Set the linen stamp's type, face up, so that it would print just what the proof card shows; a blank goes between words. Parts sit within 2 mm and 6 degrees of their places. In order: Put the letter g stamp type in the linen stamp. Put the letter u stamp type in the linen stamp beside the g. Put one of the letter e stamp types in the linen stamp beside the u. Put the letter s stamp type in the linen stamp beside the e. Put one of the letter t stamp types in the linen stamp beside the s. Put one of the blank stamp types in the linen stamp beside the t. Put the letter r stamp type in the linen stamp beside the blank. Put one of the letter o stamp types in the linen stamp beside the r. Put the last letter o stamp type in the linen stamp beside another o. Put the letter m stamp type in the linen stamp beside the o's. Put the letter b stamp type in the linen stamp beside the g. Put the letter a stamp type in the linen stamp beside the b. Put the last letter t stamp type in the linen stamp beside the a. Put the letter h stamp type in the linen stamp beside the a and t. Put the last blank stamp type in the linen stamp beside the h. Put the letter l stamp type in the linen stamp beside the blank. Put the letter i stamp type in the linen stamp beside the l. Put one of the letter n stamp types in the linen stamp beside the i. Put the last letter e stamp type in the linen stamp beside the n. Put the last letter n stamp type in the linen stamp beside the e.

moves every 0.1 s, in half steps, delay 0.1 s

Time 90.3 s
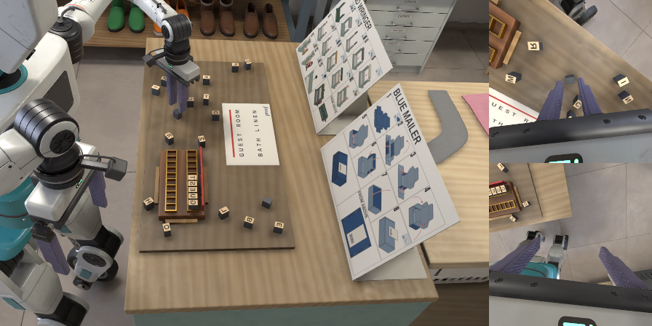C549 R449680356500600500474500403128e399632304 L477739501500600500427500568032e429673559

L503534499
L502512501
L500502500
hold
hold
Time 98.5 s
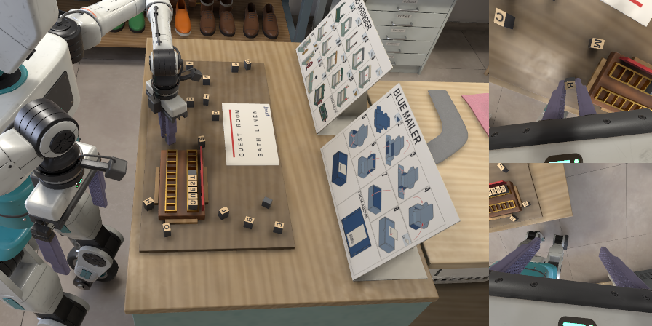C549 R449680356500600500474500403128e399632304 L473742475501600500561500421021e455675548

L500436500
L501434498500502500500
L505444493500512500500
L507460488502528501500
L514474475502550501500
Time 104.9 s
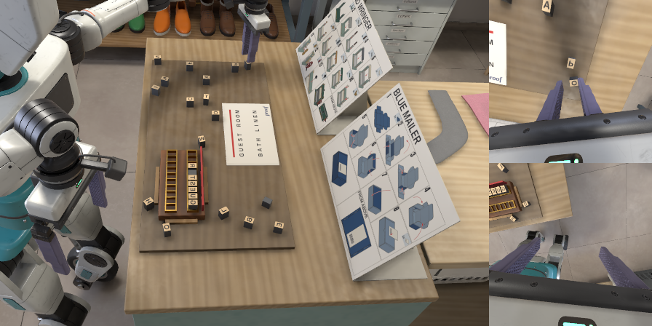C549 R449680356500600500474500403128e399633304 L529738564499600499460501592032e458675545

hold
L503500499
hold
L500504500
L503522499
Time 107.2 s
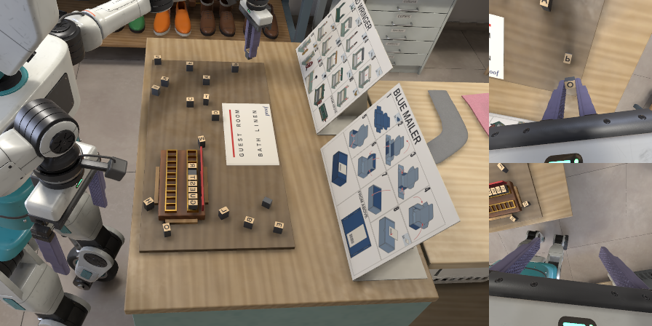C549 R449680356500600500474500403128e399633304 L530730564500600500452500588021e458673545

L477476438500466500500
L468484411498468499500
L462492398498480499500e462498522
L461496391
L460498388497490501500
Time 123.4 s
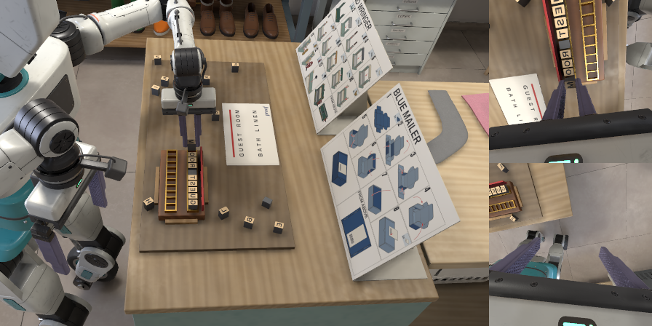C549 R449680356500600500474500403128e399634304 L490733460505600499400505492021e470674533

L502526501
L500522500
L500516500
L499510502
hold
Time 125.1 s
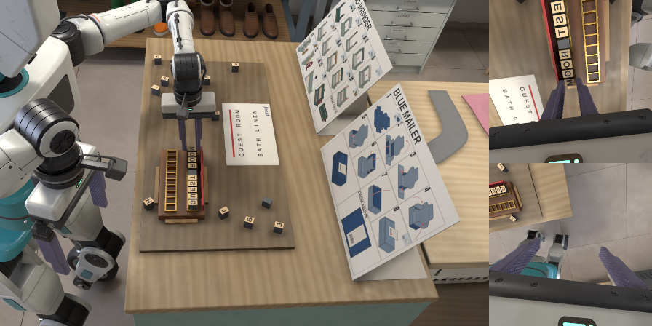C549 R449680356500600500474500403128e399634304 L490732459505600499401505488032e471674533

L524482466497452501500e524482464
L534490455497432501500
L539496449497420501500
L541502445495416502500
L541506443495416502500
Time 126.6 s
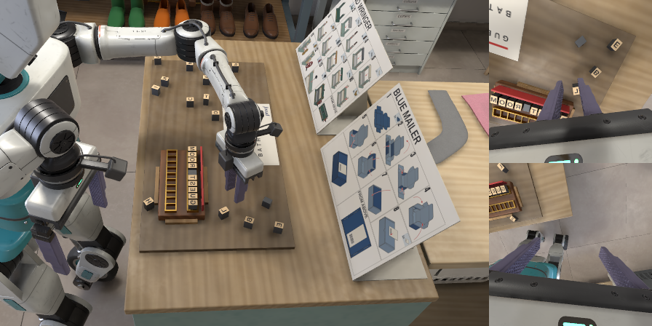C549 R449680356500600500474500403128e399634305 L521733418501600501566500425032e489671483

L536518450498424499500
L528520461498442499500e496502445
L519522477498464499500
L510514491498484499500
hold
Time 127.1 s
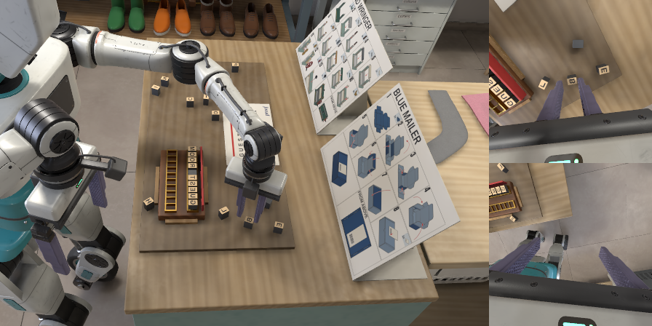C549 R449680356500600500474500403128e399634304 L529738408500600501595500470032e488673470

hold
L500500500501500498500
hold
L500500500500500500500
L500502500
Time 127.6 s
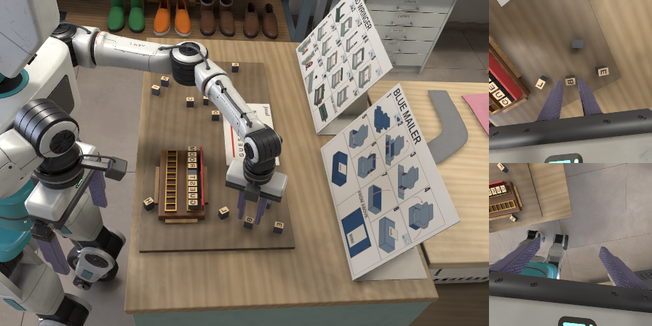C549 R449680356500600500474500403128e399634304 L529739408501600501595500470032e488673471

L501520498
L499538497500500500486
L499530497
L501512498
hold
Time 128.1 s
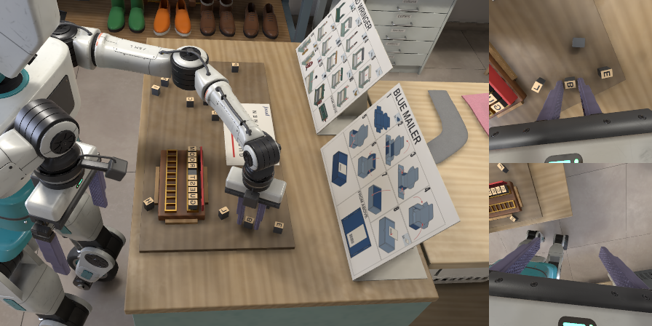C549 R449680356500600500474500403128e399634304 L529744408500600501596500470028e488676470

hold
hold
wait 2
L500474500
L500448500
L500434500
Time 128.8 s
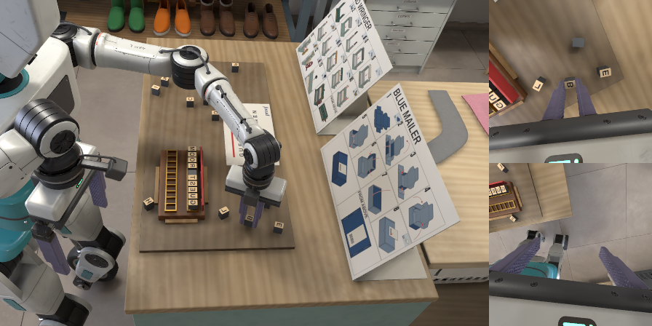C549 R449680356500600500474500403128e399634304 L529739408500600500596500470021e488674470

L497434501500502500500
L493446502500512500500
L484462502500526500500
L470474506500550500500e504480519
L459484508502570501500
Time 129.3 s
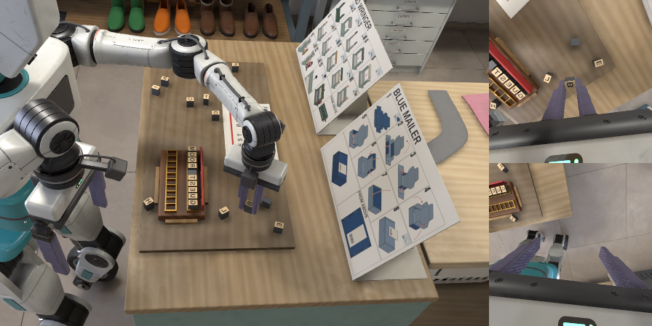C549 R449680356500600500474500403128e399634304 L525726408501600500587499451021e487667473

L451492509502580501500
L448496508499582502500
L448498508499584502500
L447500510500584500500e503500527
L447500510502584501500e501500526
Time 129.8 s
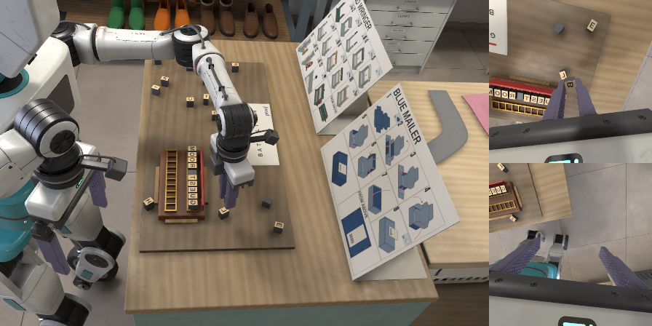C549 R449680356500600500474500403128e399634304 L511725410501600499527499404021e488667482

L448500508502584501500e500504522
L448500508501586503500e500502517
L448500508501586503500
L448498508500584500500
L448498508500584500500
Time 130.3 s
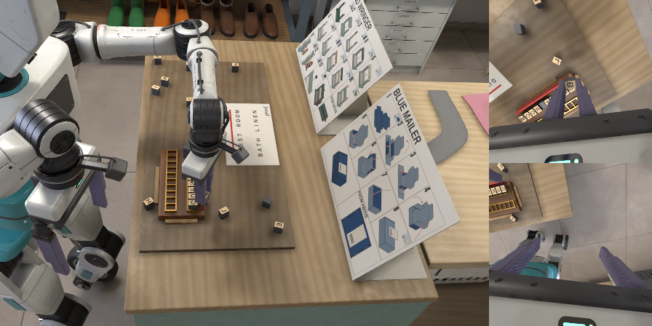C549 R449680356500600500474500403128e399634304 L497725412501600499448500414021e488668487

L449498510500584500500
L447502510500584500500
L450508508500582500500e500504506
L454516508502576501500e500502506
L466524506502558501500e500510504
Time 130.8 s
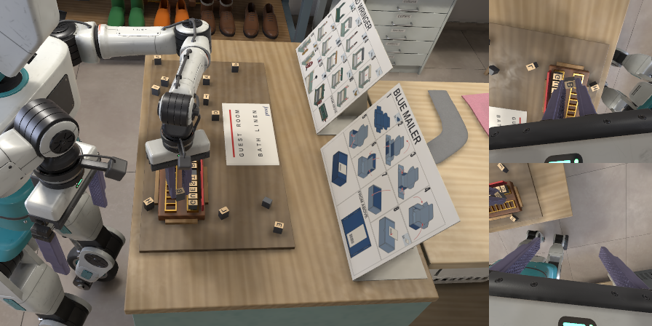C549 R449680356500600500474500403128e399634304 L483726415500600499403500475021e488670490

L478530502500536500500e501520503
L489520500499518502500
hold
L500500500500500500500
hold
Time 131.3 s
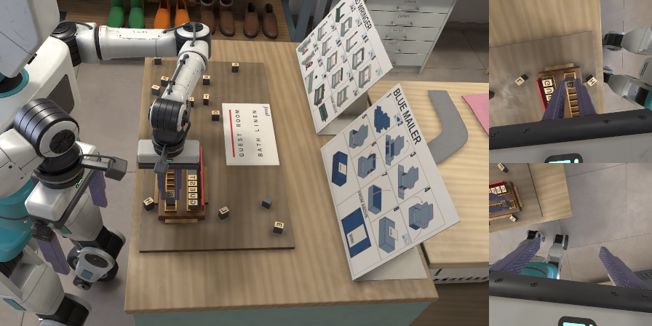C549 R449680356500600500474500403128e399634304 L480730415500600499400499492021e488673490

L500502500
L500516500
L500528500
L502530501
L502526501
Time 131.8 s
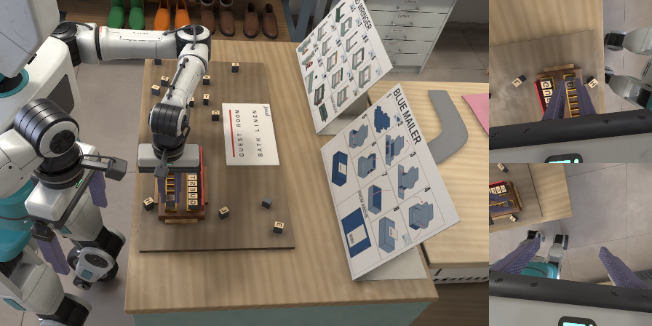C549 R449680356500600500474500403128e399634304 L480735415500600499400500492021e488675490

L500522500
L500516500
L500510500
hold
hold
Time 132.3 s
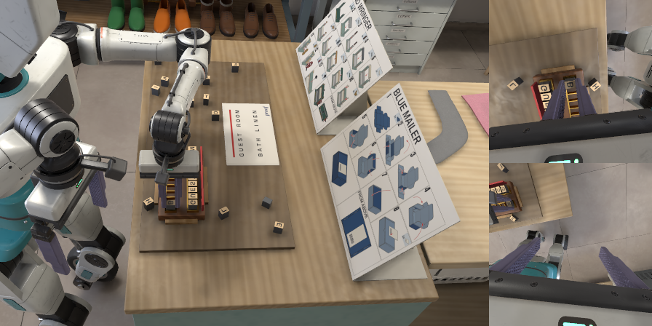C549 R449680356500600500474500403128e399634304 L480739415500600499400500492021e488677491

L500502500500500500510
L500502500500500500504
hold
hold
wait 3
L500476500
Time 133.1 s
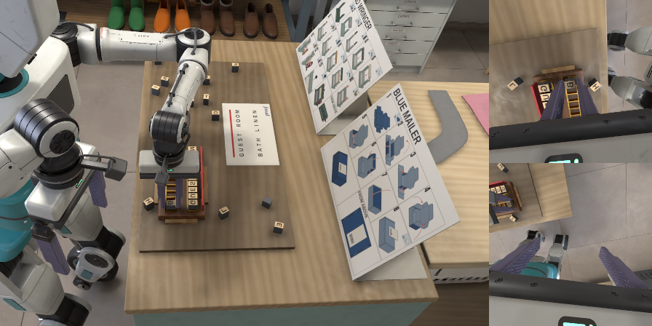C549 R449680356500600500474500403128e399634304 L480739415500600499400500492025e488677491

L499454502500498500507
L502456516500488500500
L505470538500474500500
L511482571500450500500
L514490598500430500500e478488596
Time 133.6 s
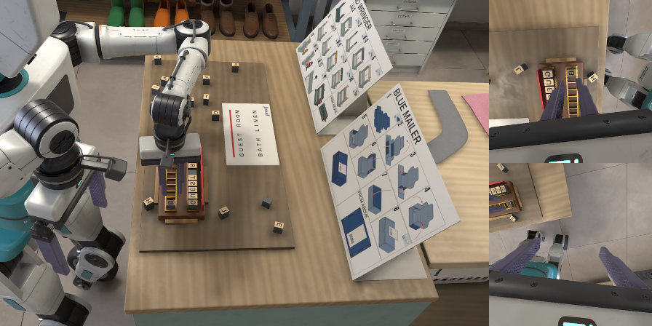C549 R449680356500600500474500403128e399634304 L481730424501600498404500471032e487673499

L514498613501420503500
L515502617501416503500
L516504620502416501500
L516506620502416501500
L516506620501414503500
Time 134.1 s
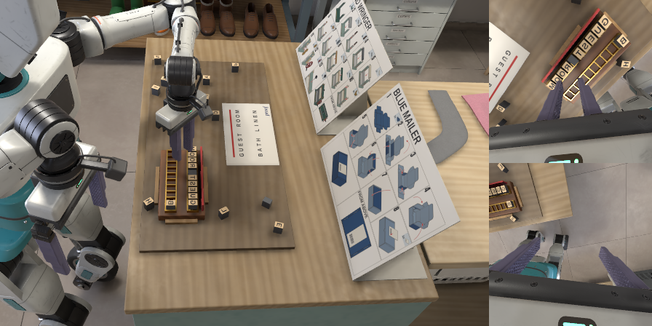C549 R449680356500600500474500403128e399634304 L485730456501600499453499412032e473674530

L518504620501414503500
L518504620502414501500
L516502620502416501500
L516500620502416501500
L516500620502416501500
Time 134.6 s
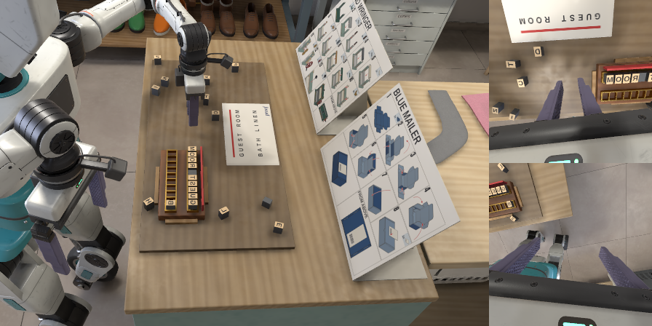C549 R449680356500600500474500403128e399634304 L490731489500600499532499405032e449675551

L516502620502416501500
L516502620503414499500
L516504620503414499500
L517506618502416501500
L516512613502420501500
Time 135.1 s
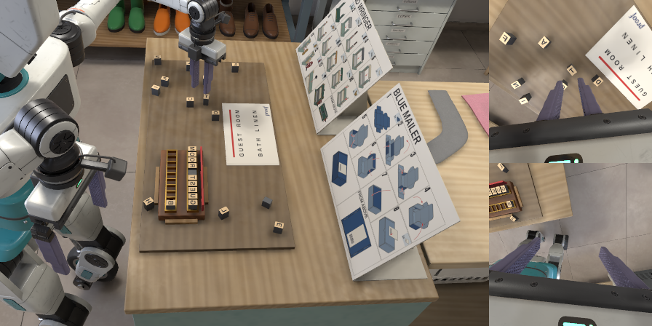C549 R449680356500600500474500403128e399634304 L494732522500600500591500459032e429675559

L515520606502426501500
L512530580501444498500e478504507
L507536550501464498500e485504505
L504524523503482499500e492502503
Le499500502
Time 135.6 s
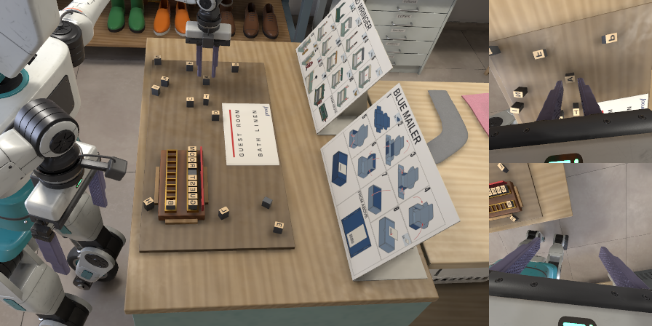C549 R449680356500600500475500403128e399634304 L496739540500600500600500504032e424675560

hold
L498500499500502500500
L500500500
hold
L501502498
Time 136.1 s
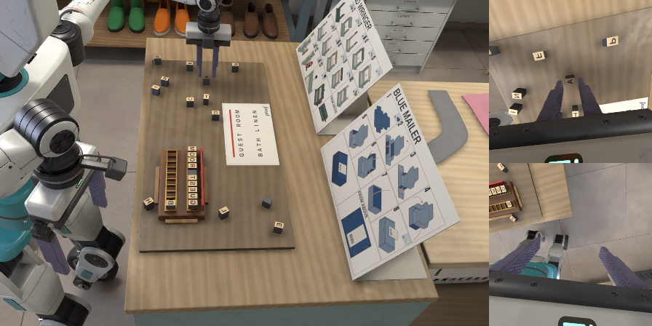C549 R449680356500600500474500403128e399634304 L496739540500600501600500504032e424675560

L498520499500502500500
L498538499500502500486
L498530499500502500500
L501512498
hold
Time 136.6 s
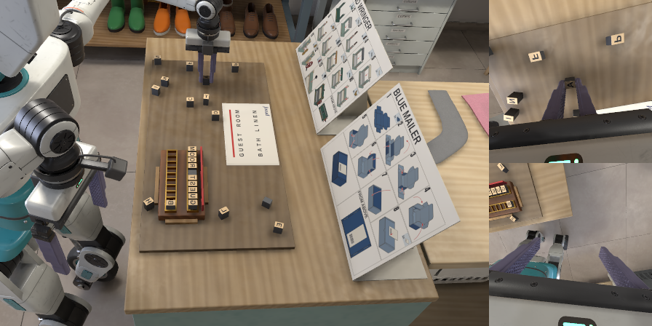C549 R449680356500600500474500403128e399634304 L496744540500600501600500502021e424675560

hold
L500502500500500500496
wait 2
L500476500
L500450500
L500434500
L499432497500502500500
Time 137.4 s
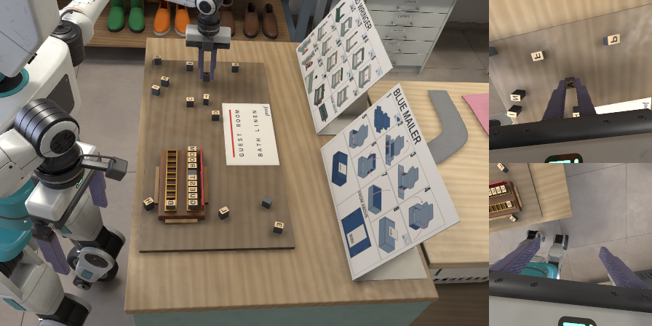C549 R449680356500600500474500403128e399634304 L496737540500600501600500502021e424675560

L498444484500512500500
L495462464500526500500
L492476433500548500500
L489484406499568502500
L486490392499580502500
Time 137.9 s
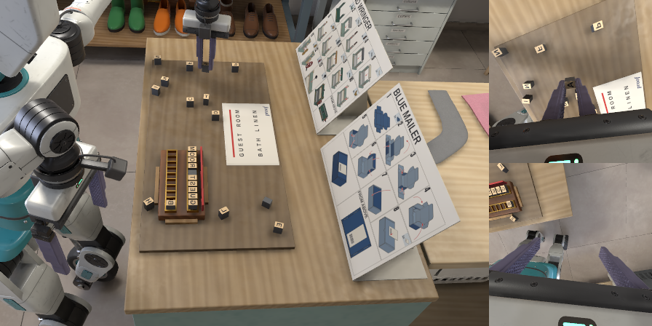C549 R449680356500600500474500403128e399634304 L495725529501600501597499475021e429675559

L484496387500584500500
L483500384498584499500
L483500384497584501500
Re500500500 L484500385499586502500e572492468
L484500385499586502500
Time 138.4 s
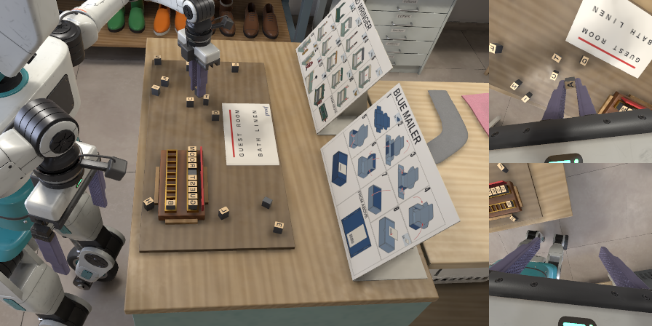C549 R449680356500600500474500403128e399634304 L490725498501600500549500413021e446674553

L484498385498584499500
L482500386498584499500
L484498387498584499500
L484496385497584501500
L484496385497584501500
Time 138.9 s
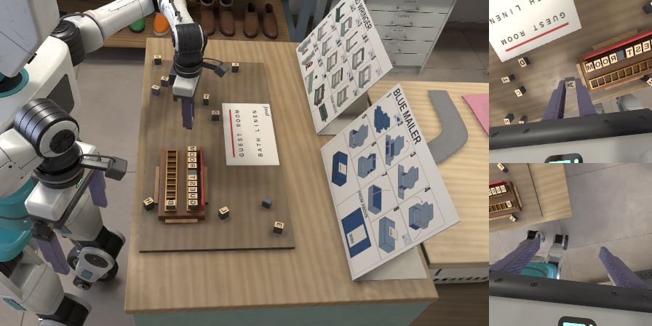C549 R449680356500600500474500403128e399634304 L486724466501600500470500405021e469672535

L484498385498584499500e569492404
L484500385499584497500e561492397
L484502385499584497500e552494393
L483508388498582499500
L486514398498576499500
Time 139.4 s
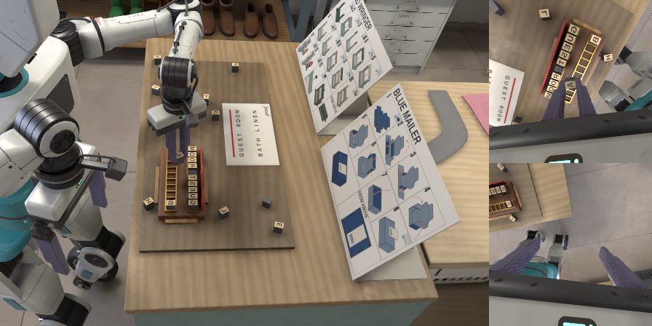C549 R449680356500600500474500403128e399634304 L482724435500600499410500456021e485671506

L488526425498556499500
L493532452498536499500
L498524478498518499500
hold
hold
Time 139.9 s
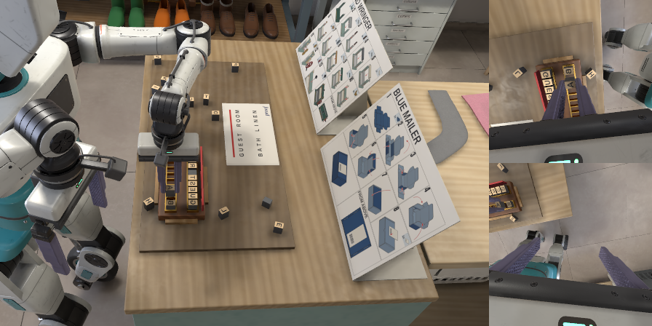C549 R449680356500600500474500403128e399634304 L480730420500600499400500493021e488674494

hold
L499514502
L499528502
L499532502
L500526500
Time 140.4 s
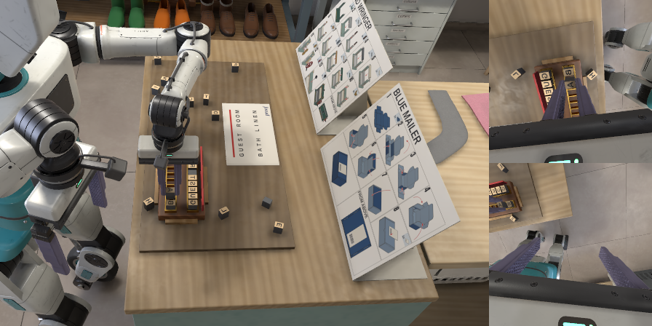C549 R449680356500600500474500403128e399634304 L480734420500600499400500493021e488677495

L500522500
L500516500
L500510500
hold
hold
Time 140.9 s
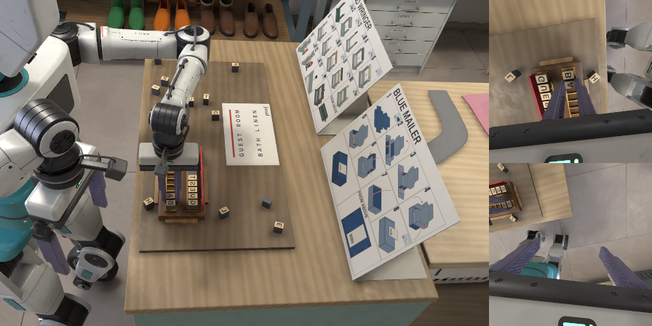C549 R449680356500600500474500403128e399634304 L480738420500600498400500493021e488679495

L500500500500498500510
L500500500500498500504
hold
hold
hold
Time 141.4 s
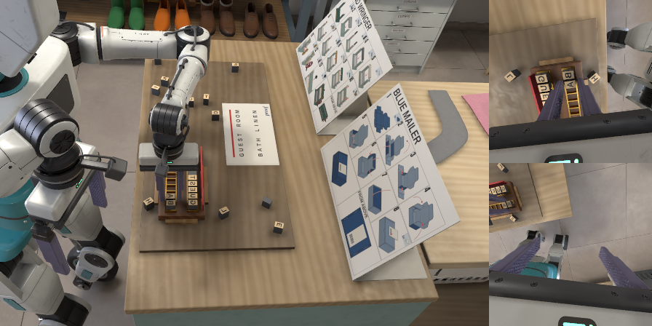C549 R449680356500600500474500403128e399634304 L480738420500600499400500492025e488679495

hold
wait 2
L500478500
L501456503500500500507
L502456516500494500500
L507468537500484500500e493476536
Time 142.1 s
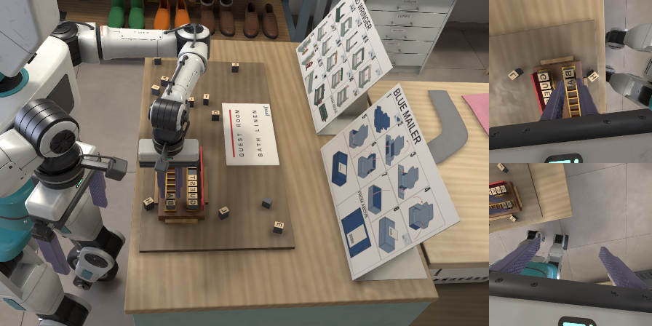C549 R449680356500600500474500403128e399634304 L480732421500600498400500491025e488676496

L514480570500470500500
L516488598501460503500
L519494612501454503500
L521498617502452501500
L521500619502450501500
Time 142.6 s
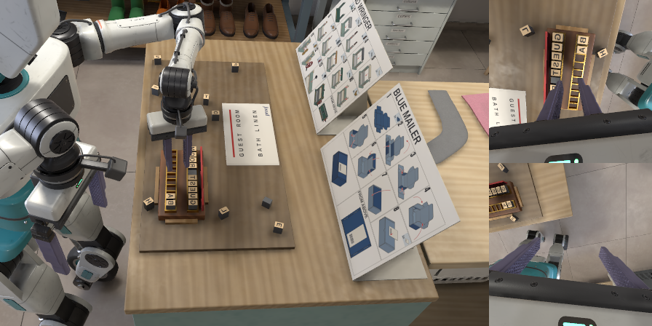C549 R449680356500600500474500403128e399634304 L484728444500600498409499458032e478674522

L521502619502450501500
L521506619502450501500e422498592
L521506619502450501500
L521506619502450501500
L521508619502450501500
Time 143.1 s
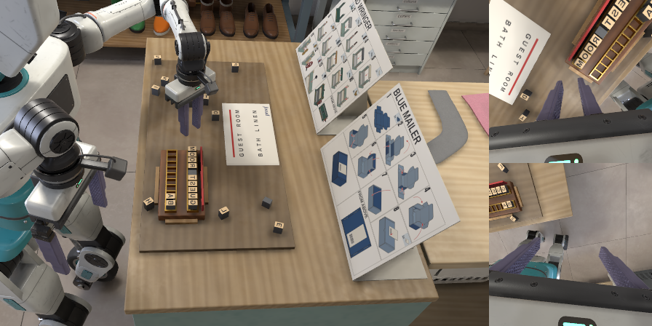C549 R449680356500600500474500403128e399634304 L489729477500600499439499421032e456675547

L523510618502452501500
L523512618503452499500
L520518615503452499500
L517524605502456501500
L514532580502466501500
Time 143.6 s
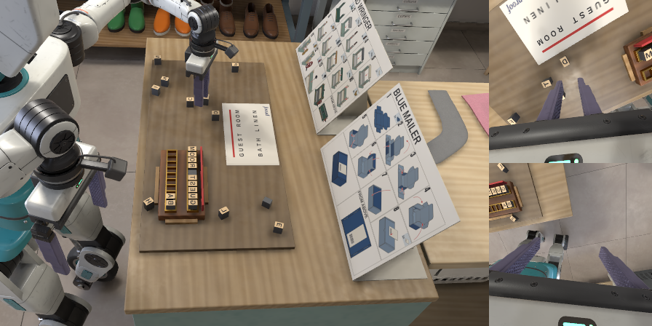C549 R449680356500600500474500403128e399634304 L495733509500600499480499402032e436675557

L508536550503478499500
L506522524501490498500
L502506505
L500500500
hold
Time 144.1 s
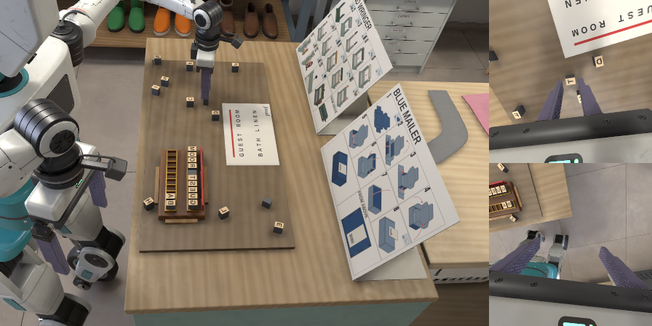C549 R449680356500600500474500403128e399634304 L496739518500600499494499400032e432675558

L500504500
L498522499
L498538499500500500486
L500530500
hold
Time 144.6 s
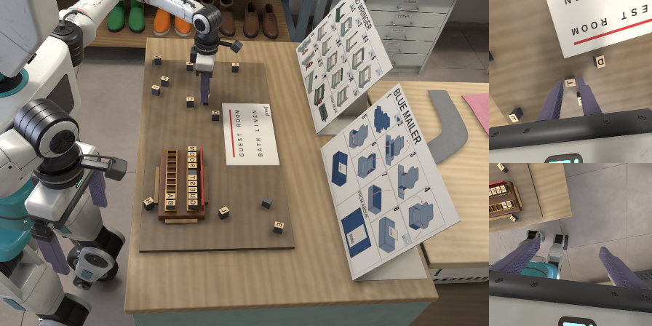C549 R449680356500600500474500403128e399634304 L496744518500600500494500400032e432675558

L501502498
hold
hold
L500476500500500500496
L500450500
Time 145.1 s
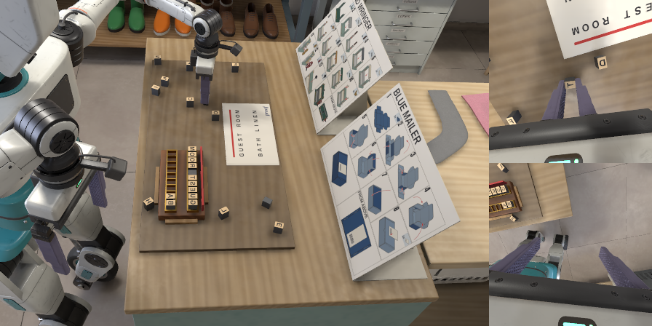C549 R449680356500600500474500403128e399634304 L496743518501600500494500400021e432675558

L500434500
L499432497500502500500
L496444483500508500500
L492460465502516501500
L489474434502528501500
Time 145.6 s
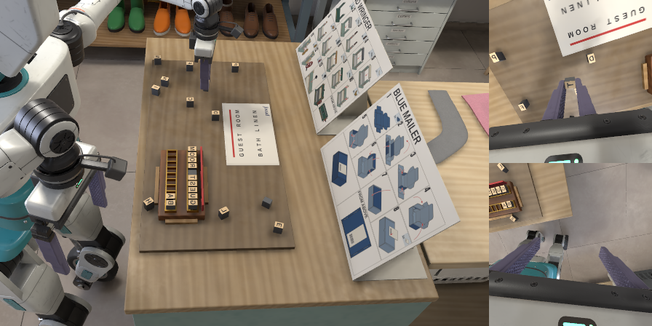C549 R449680356500600500474500403128e399634304 L495727514501600500488500401021e435675557

L484484408499540502500
L481492394499548502500e560498472
Re500496500 L479496387498550499500e569494466
L478496384498550499500e572494457
L479498387497550501500e578496447
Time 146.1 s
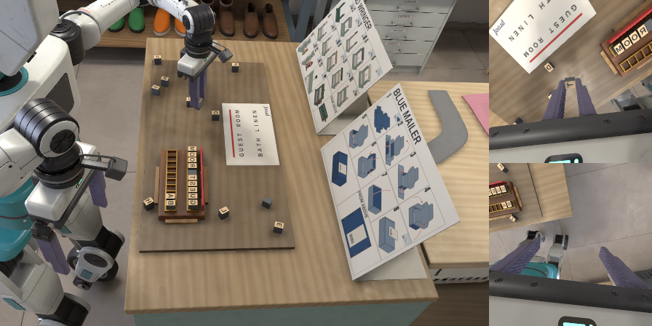C549 R449680356500600500474500403128e399633304 L490724486501600500447501415021e453674549

L479498387499550502500e583494435
L479498387497548501500
L477496386498548499500
L479498387498550499500
L479500387498550499500
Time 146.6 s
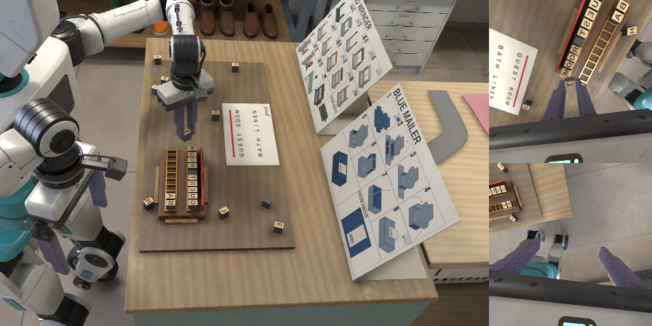C549 R449680356500600500474500403128e399634304 L485724455501600500414500449021e475673528

L479504387497550501500
L480510391500548500500e547494396
L481516398498544499500
L486526424498532499500
L490534453498520499500
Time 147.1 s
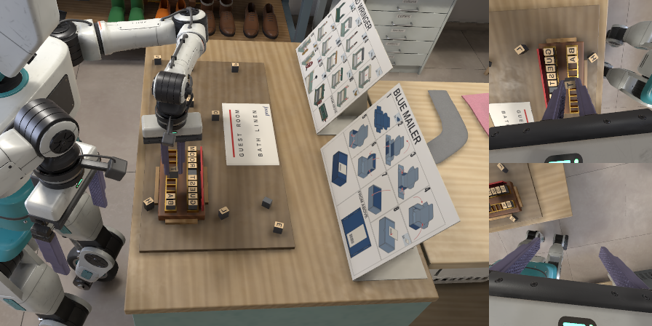C549 R449680356500600500474500403128e399634304 L480727427500600500401500488021e487673501

L495522479498510499500
hold
L502500501
L502500501
L500502500
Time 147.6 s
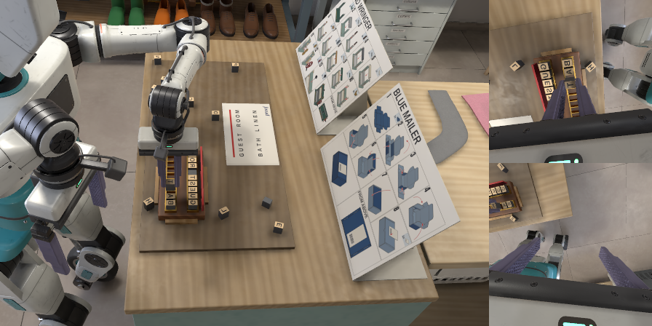C549 R449680356500600500474500403128e399634304 L479730425500600499400500492021e487675499

L500514500
L502528501
L502530501
L500526500
L498522499
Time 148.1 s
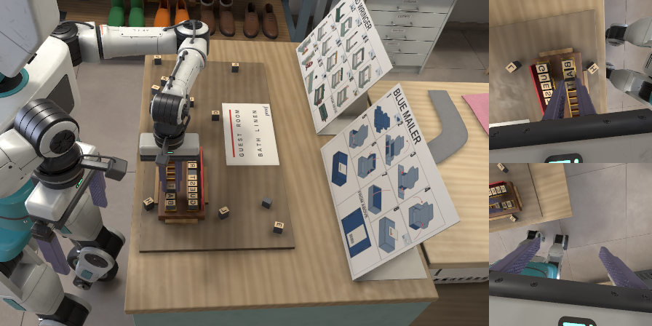C549 R449680356500600500474500403128e399634304 L479736425500600499400500492021e487678499

L500516500
L500510500
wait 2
L500502500500500500510
L500502500500500500504
hold
